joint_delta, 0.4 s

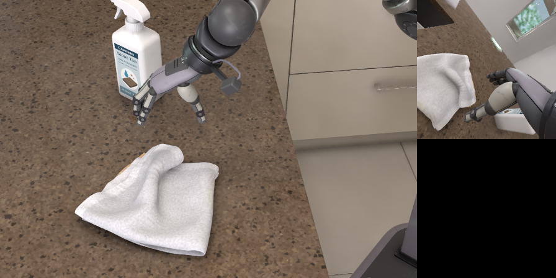R joints 151 41 20 85 -82 -64 74, 560 -363 141, 0 0 -100, 64 -77 0, 81, tips 13 -10 103, 18 89 104, 4 89 105, -10 90 102. Torso joints 717. Camera 1166 227 891, -56 -47 -69, -63 77 -1

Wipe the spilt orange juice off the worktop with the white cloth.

done
